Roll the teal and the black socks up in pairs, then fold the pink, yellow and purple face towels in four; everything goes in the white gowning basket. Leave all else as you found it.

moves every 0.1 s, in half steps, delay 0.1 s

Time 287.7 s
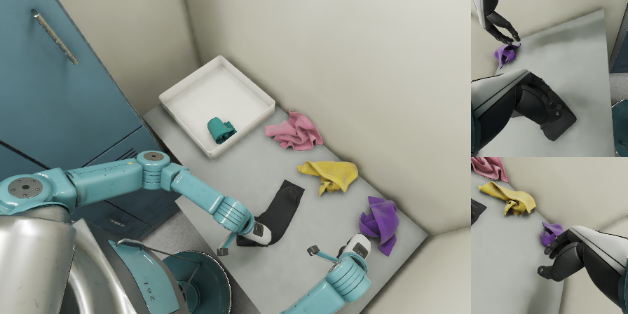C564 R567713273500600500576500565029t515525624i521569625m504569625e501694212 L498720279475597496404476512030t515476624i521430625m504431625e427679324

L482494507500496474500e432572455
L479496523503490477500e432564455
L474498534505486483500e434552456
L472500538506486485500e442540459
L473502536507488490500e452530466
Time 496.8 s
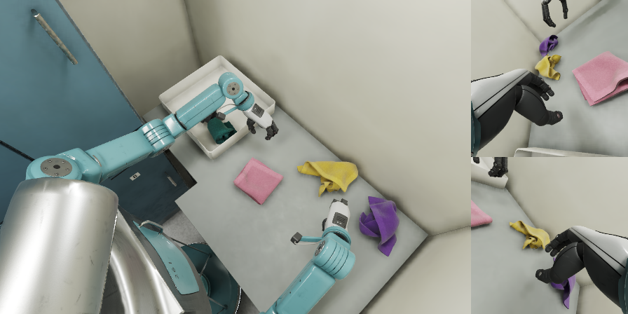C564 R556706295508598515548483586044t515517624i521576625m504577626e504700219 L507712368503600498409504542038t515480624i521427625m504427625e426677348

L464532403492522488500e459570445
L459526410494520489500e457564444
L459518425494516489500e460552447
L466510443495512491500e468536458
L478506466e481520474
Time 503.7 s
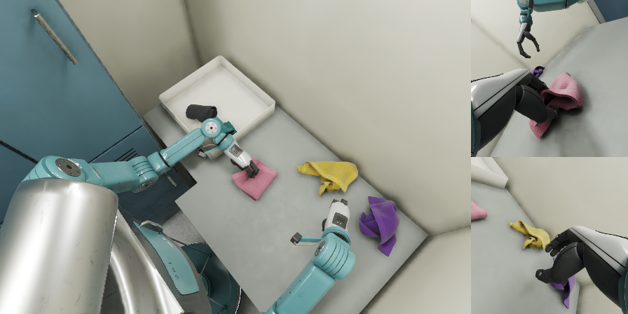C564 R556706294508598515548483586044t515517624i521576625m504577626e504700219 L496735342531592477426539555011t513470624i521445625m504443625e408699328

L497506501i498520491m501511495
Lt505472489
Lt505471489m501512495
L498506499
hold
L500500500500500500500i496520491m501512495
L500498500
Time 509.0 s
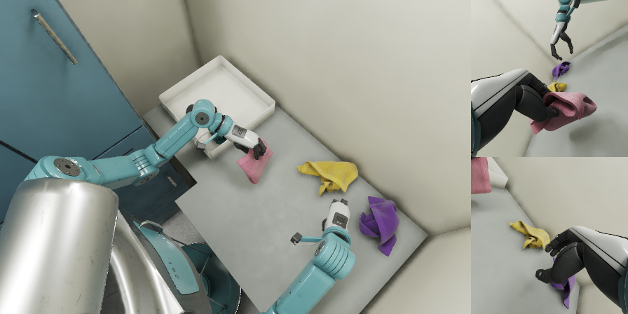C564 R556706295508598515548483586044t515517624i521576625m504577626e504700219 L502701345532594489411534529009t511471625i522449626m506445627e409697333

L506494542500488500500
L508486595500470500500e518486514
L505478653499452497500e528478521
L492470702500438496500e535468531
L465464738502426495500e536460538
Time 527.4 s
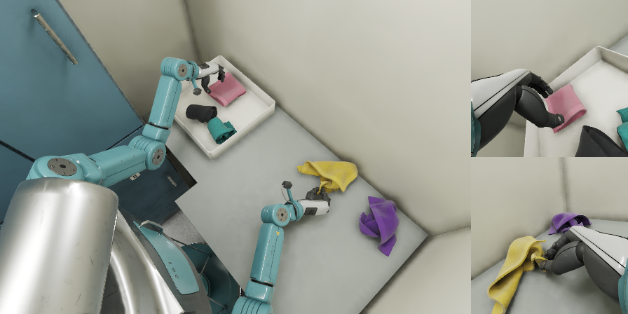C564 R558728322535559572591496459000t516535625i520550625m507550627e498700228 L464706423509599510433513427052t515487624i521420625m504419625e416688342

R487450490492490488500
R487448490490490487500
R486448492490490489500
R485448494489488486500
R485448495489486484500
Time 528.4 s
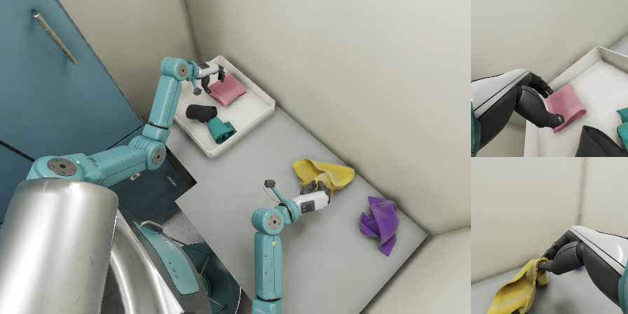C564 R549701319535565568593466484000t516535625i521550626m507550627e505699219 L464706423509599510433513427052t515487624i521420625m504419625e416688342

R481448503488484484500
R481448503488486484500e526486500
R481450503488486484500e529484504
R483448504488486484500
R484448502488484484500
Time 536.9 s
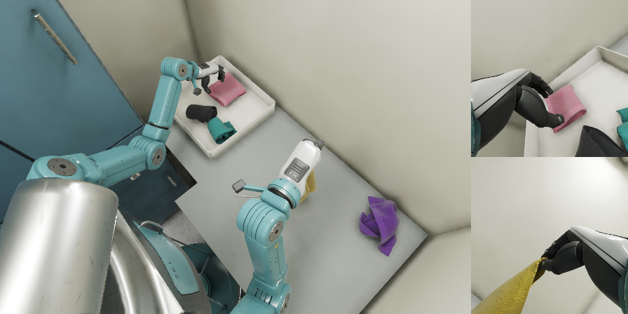C564 R534642318544571555545429555000t518536625i521551626m507549627e508688243 L464706423509599510433513427052t515487624i521420625m504419625e416688342

hold
hold
hold
hold
hold
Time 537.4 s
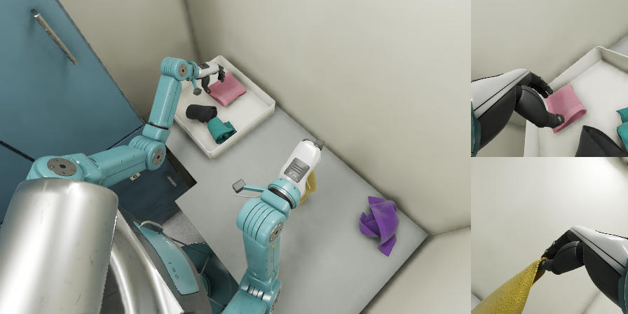C564 R534642318545571555545429555000t518536625i521551626m507549627e503689245 L464706423509599510433513427052t515487624i521420625m504419625e416688342

hold
hold
hold
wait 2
R500500500500498500500 L502498496499500497500
R498498499500494500500e514498493 L504496491495500496500
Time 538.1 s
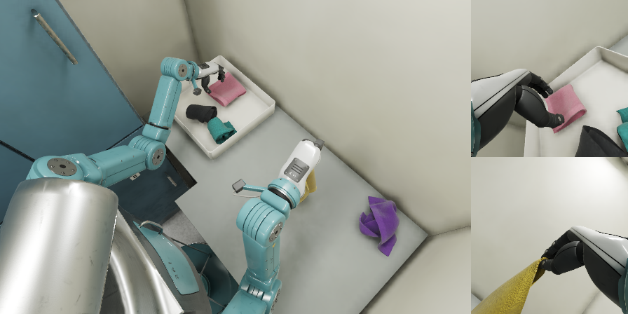C564 R534642318545571555545429555000t518536625i521551626m507549627e503689245 L464706423509599510433513427052t515487624i521420625m504419625e416688342

R499496497500488500500e526496485 L508494482492502494500
R499496497500484500500e535494480 L511492474490504493500
R499494497500482500500e542490475 L513490471489506491500e494504499
R499494497500480500500e549486469 L514488469485506489500e486504502
R496494498500478500500e551484463 L514488467483506488500e491502500
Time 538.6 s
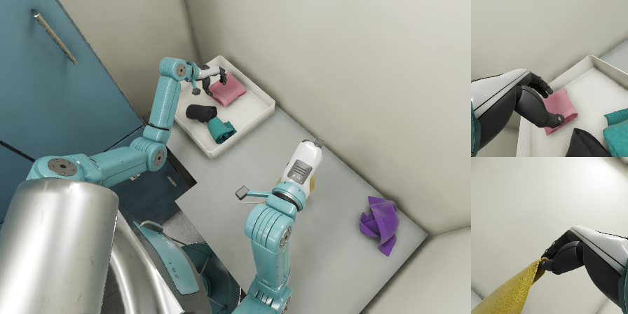C564 R533641318539571559539429559000t518536625i521551626m507549627e510688241 L467704418515599502432512428052t515487624i521420625m504419625e417689341

R496494498500478500500e552482462 L516490463485506489500
R499494497500478500500e548482460 L516490463485506489500
R499494497500478500500 L517490466485504489500e497504497
R499496497500478500500 L516490468485504489500e488504501
R498496499500478500500 L514492467483506488500e492504499
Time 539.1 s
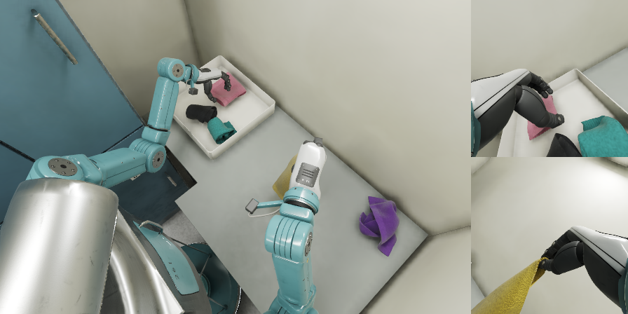C564 R532639318526571565526429566000t518536625i521551626m507549627e522683232 L472701408525596488429509430052t515487624i521420625m504419625e416690340

R498494499502478501500 L515494465484506486500
R498496499502478501500 L515494465486506487500e497506492
R498496499500478500500 L516496463485506489500e488506497
R498496499500478500500 L515496465485506489500e491506496
R501496498500478500500 L517496466485506489500e492506494
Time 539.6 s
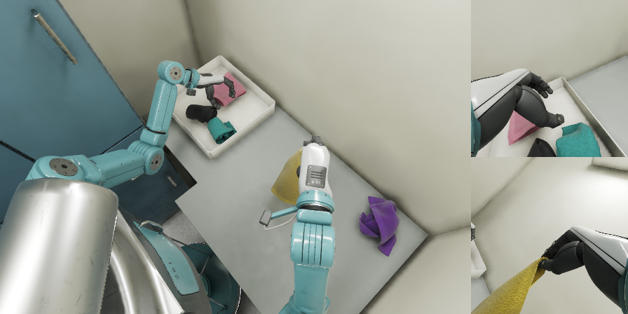C564 R531638318513571570512429570000t518536625i521551626m507549627e526681227 L476699398534590473427507432052t515487624i521420625m504419625e414691339

R501498498499478502500 L517498466485506489500e489508495
R498498499500478500500 L517500466483506488500e494508493
R497498501500478500500 L515500465483506488500e501508487
R500496500500478500500 L517500466483506488500e498506490
R501498498500478500500 L518502464482506490500e491506496
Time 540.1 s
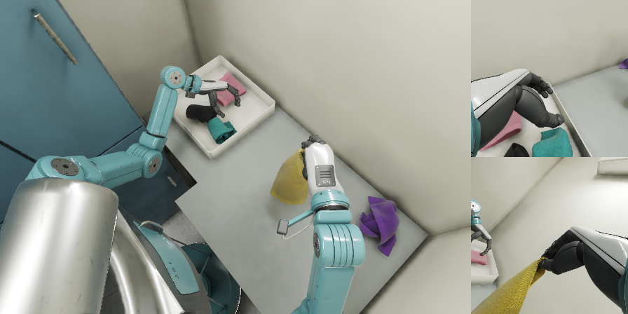C564 R530638317498571571498429571000t519536625i521551626m507549627e529679225 L480698388541582459424506436052t515487624i521420625m504419625e412693337

R498500499500478500500 L517504466482508490500e493506495
R497498501500480500500 L517502466482508490500e493506495
R498498499500480500500 L518502464482508490500e491504496
R498498499500478500500 L515502465482508490500e494506493
R498498499500478500500 L517502466481508489500e496506494
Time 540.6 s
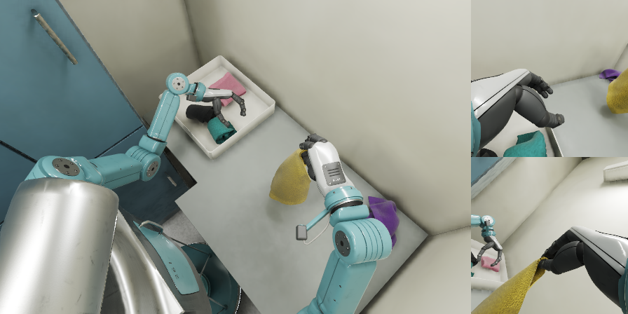C564 R530637317484571569484429569000t519536625i521551626m507548627e532676225 L485698378544570444420503440052t515487624i521420625m504419625e410695336

R499500502500478500500i498480490 L520504465481508489500e493506495
R499500502500480500500 L518504464482506490500e495504491
R498498499500480500500 L516502463482506490500e496506489
R498498499500478500500 L518502464482508490500e494504493
R499500502500478500500 L518504464482508490500e499506493
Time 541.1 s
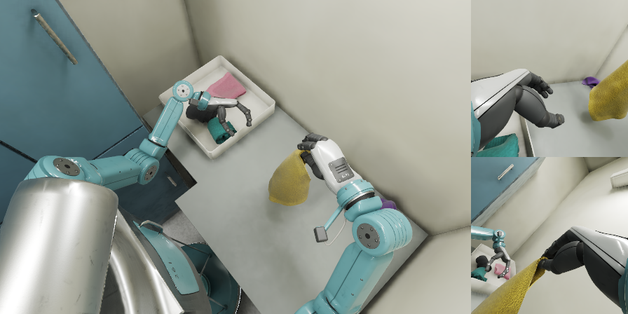C564 R529637317471571565471429564000t519536625i521551626m507548626e533672228 L490698368546555430416501445052t515487624i521420625m504419625e409696333

R499498502500480500500 L518504464482508490500e500506491
R498500499500480500500 L519504462481508489500e496504494
R498498499500478500500 L518502464481508489500e493502497
R499500502500478500500 L517502466482506490500e493504497
R499500502498480499500 L518504469484506491500e499504493
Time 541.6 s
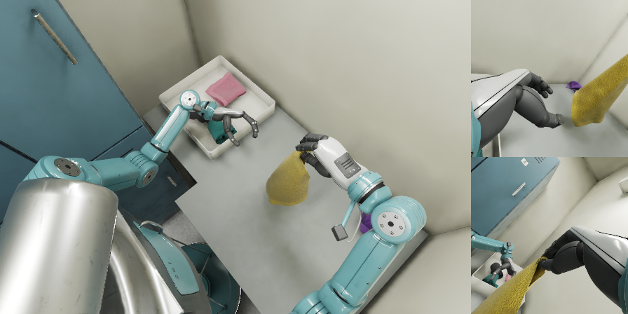C564 R528637317459571558459429557000t519536625i521551626m507548626e534668233 L495698358544538419412500452052t515487624i521420625m504419625e408697332

R499500502498484499500 L515502472486506492500e501504494
R500500500500488500500 L512502477489504495500e499502497
R500500500500492500500 L506502485493502497500e496500500
L503500493e497500501
R498500499
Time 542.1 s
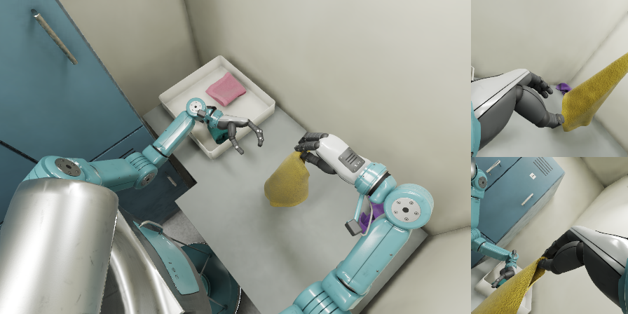C564 R528637317452571551451429551000t519536625i521551626m507548626e534664237 L498699351543526413410500456052t515487624i521420625m504419625e407698331

hold
hold
hold
hold
hold
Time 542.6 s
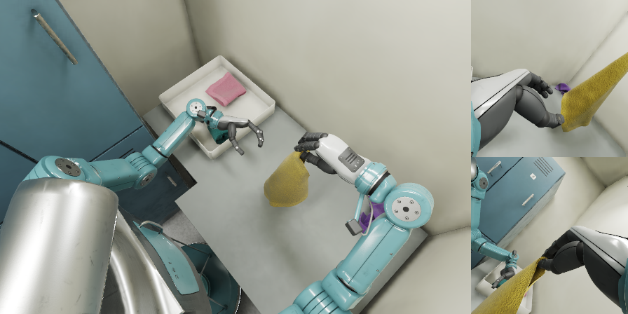C564 R527637317451571551451430551000t519536625i521551626m507548626e534664237 L498699351543526413410500456052t515487624i521420625m504419625e407698331

hold
hold
hold
hold
hold
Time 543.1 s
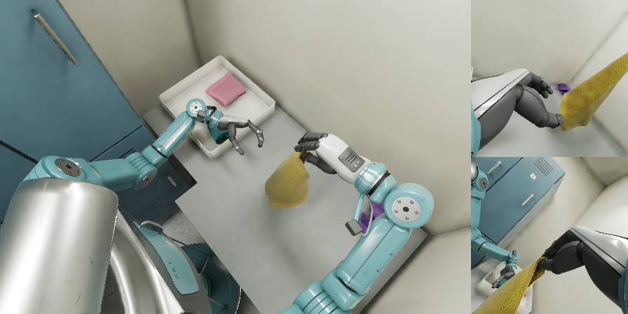C564 R527637317451571551451430551000t519536625i521551626m507548626e534664237 L498699351543526413410500456052t515487624i521420625m504419625e407698331

hold
hold
hold
hold
hold
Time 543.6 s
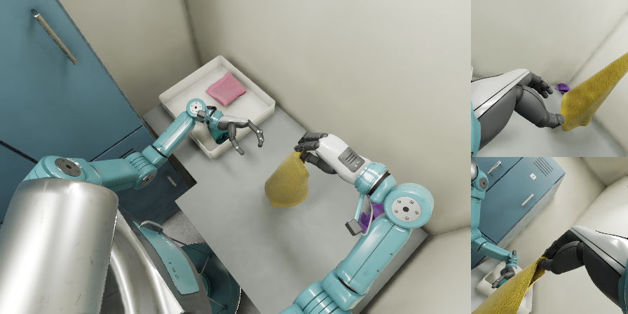C564 R527637317451571551451430551000t519536625i521551626m507548626e534664237 L498699351543526413410500456052t515487624i521420625m504419625e407698331

hold
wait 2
L500502500
L502506496505502504500
L504514491513504510500e504498502
L506522485523506517500e508498501
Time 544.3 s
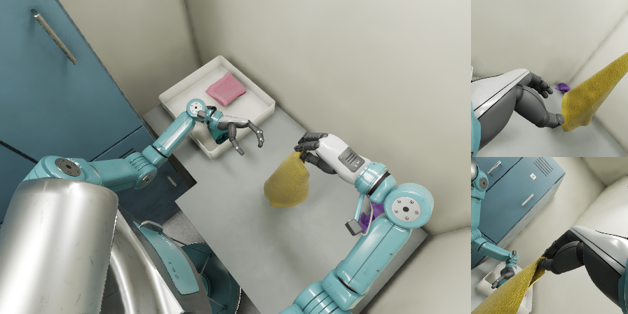C564 R527637317451571551451430551000t519536625i521551626m507548626e534664237 L498699351542527413410499456052t515487624i521420625m504419625e407698331

L505532483531508524500e509498500
L504538486539506530500e511498500
L502540495545504533500e512498499
L499536506551502533500e513498499
L495528517555498535500e515496500
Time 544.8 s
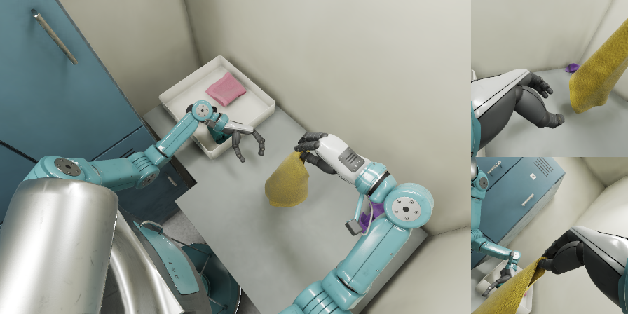C564 R527637317451571551451430551000t519536625i521551626m507548626e534664237 L499709348528560425409491460052t515487624i521420625m504419625e409698331

L492518527557494534500e515496500
L489506535556490531500e513496499
L487494540554486526500e513496499
L488482543551484523500e513496499
L488474538545484517500e513496499
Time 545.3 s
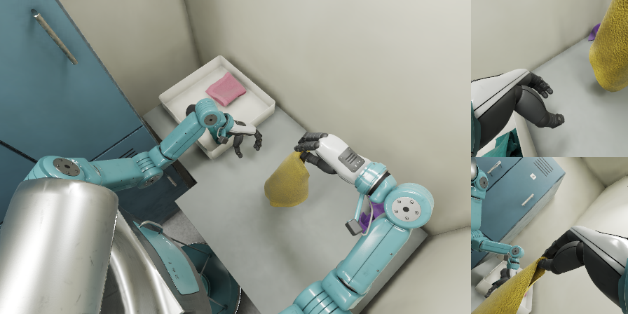C564 R527637317451571551451430551000t519536625i521551626m507548626e534664237 L496714357509594466415489448052t515487624i521420625m504419625e413697331

L488470532538484512500e511498500
L489474526531486509500e506498501
L492480518521490507500e506498501
L495486511512494503500
hold
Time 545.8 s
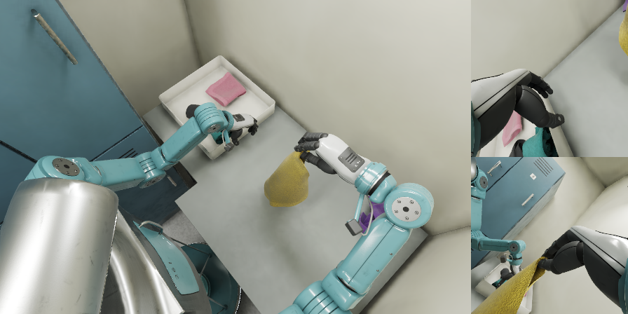C564 R527637317451571551451430551000t519536625i521551626m507548626e534664237 L493707366500600498424499435052t515487624i521420625m504419625e416696331

hold
hold
hold
R500500504
R505500518501500503500
R510500537503502503500
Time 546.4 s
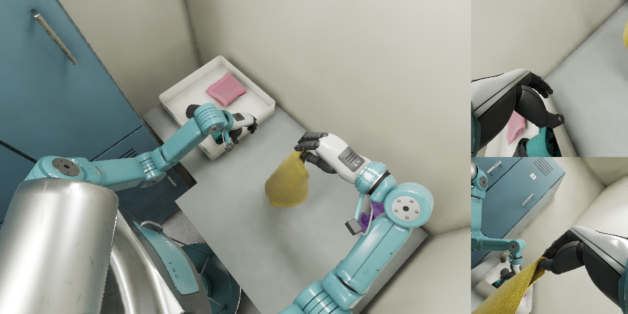C564 R527637317451571551451429551000t519536625i521551626m507548626e534664237 L493707367500600500424500435052t515487624i521420625m504419625e416696331

R513504560503506503500
R512508577502506501500
R509514585502506501500
R503520582500506500500
R496522573499506497500
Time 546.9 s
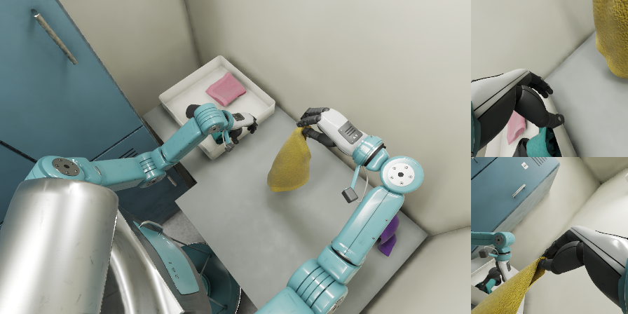C564 R530639335452569554455427552000t519536625i521551626m507548626e531657247 L493707367500600500424500435052t515487624i521420625m504419625e416696331

R493518556497506497500
R494514534497504497500
R497506516
R500502504
hold
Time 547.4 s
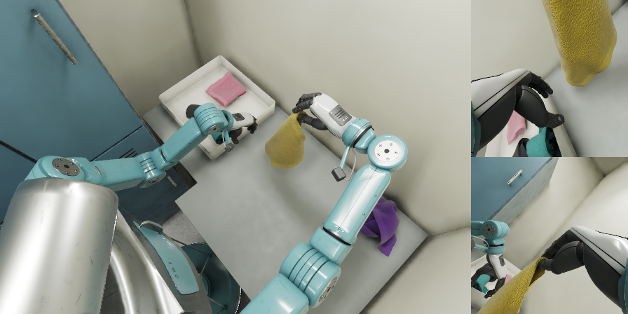C564 R529643346454571554455429554000t519536625i521551626m507548626e527651255 L493707367500600500424500435052t515487624i521420625m504419625e416696331

hold
hold
hold
R501504498
R499510497499498497500
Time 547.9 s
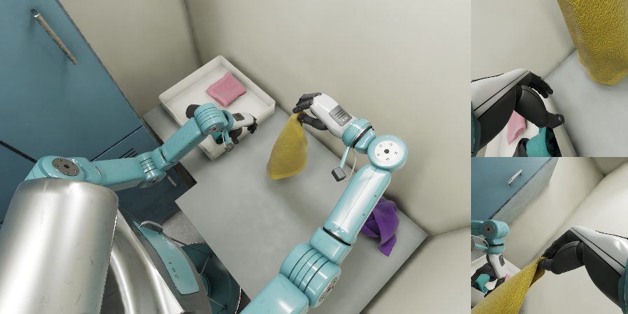C564 R529643346455571554455429554000t519536625i521551626m507548626e527651255 L493707367500600500424500435052t515487624i521420625m504419625e416696331

R496520494497498497500
R495526491497498497500
R495532487497496497500
R493534486495496496500
R492534483493496495500
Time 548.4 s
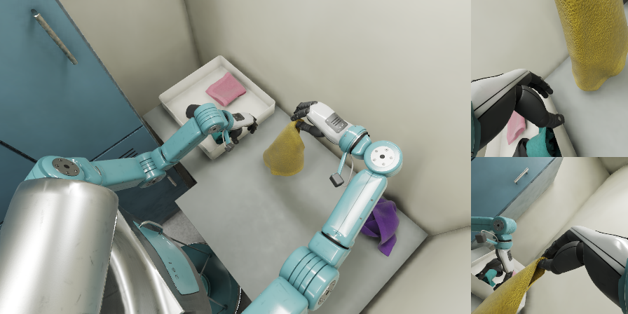C564 R528649343456573552452432555000t519536625i521551626m507548626e527654253 L493707367500600500424500435052t515487624i521420625m504419625e416696331

R492532483493496495500
R491532481493496495500
R489530480493498495500
R490530478493498495500
R488530477493498495500
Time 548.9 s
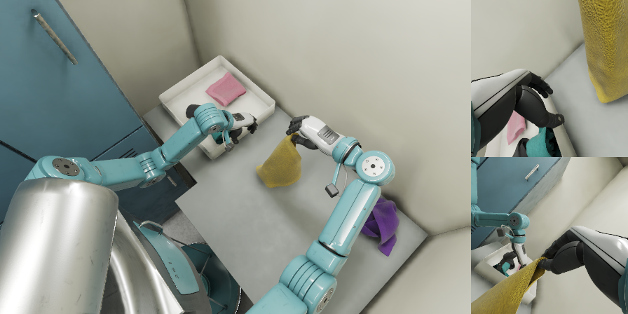C564 R526658338458578546447438558000t519536625i521551626m507548626e527661249 L493707367500600500424500435052t515487624i521420625m504419625e416696331

R488530477494496493500
R486528477494496493500
R487526475493498495500
R487528475493498495500e505522474
R487528475495496496500e511516470
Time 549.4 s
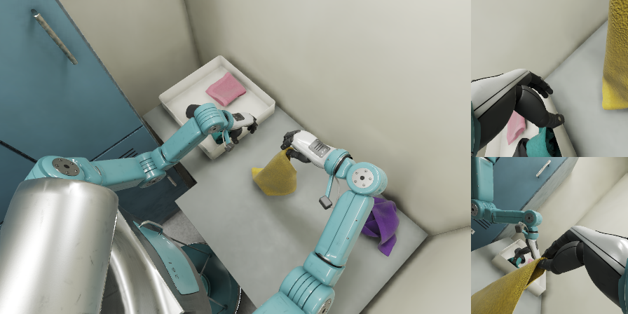C564 R523666332462583541442444560000t519536625i521551626m507547626e528668244 L493707367500600500424500435052t515487624i521420625m504419625e416696331

R489528475495496496500e508514471
R487528475493498495500
R487528475493498495500
R487528475493498495500
R488528477493496495500
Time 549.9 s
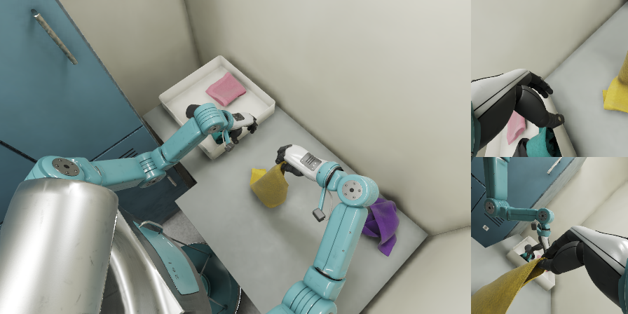C564 R519674325465587535439450561000t520536625i521551626m507547626e529672237 L493707367500600500424500435052t515487624i521420625m504419625e416696331

R488530477494498493500
R488530477494498493500
R488530477492498492500
R488528477492498492500
R488530477494498493500
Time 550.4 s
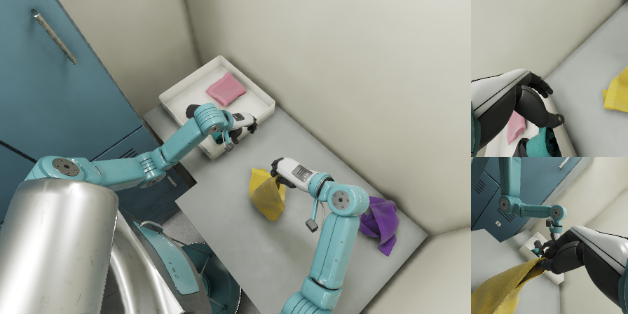C564 R516682319470591529434458563000t520535625i521551625m506547626e528677231 L493707367500600500424500435052t515487624i521420625m504419625e416696331

R488530477493498495500
R488530477493500495500
R488530477492500492500
R488530477492498492500
R490530478494498493500
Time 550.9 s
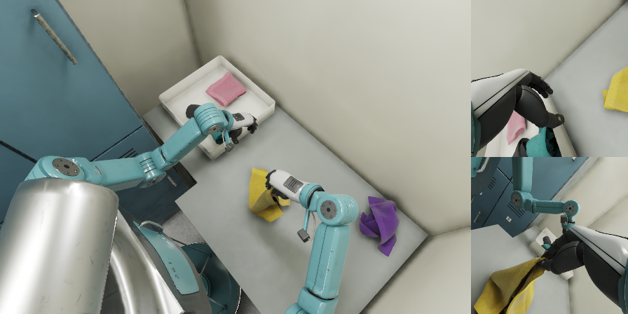C564 R513690312475594523432466564000t520535625i521551625m506547626e528680226 L493707367500600500424500435052t515487624i521420625m504419625e416696331

R490530478494498493500
R488530477494498493500
R488530477492500492500
R487530479492500494500
R491528481493498495500
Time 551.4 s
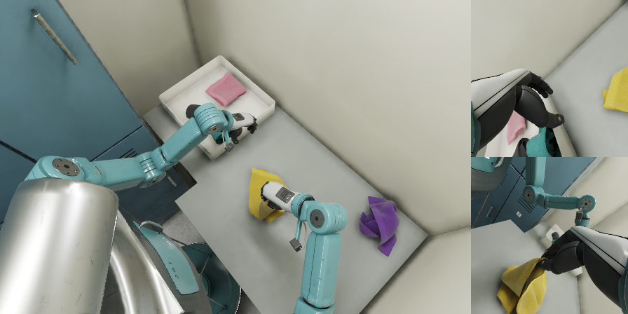C564 R510698306481597518429474566000t520535625i521550625m506547626e527683220 L493707367500600500424500435052t515487624i521420625m504419625e416696331

R492526483495498496500
R493518486497500497500
R495510491497500497500
hold
R500502500
